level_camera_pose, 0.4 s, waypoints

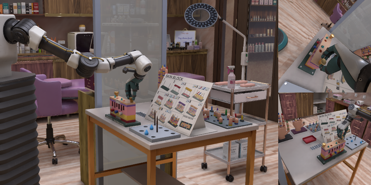R -42 431 2088, 0 100 1, -51 -1 86, 23, tips 15 25 124, 24 64 125, 6 63 126, -10 40 66, -21 39 59. Base. Camera 588, 0 19 98, 100 0 0
R490608772500600501449499586023t500500500i500500500m500500500r500500500l500500500 B500500500

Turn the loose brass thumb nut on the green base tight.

R490608772500600500466501594020t499499500i499491500m500498499
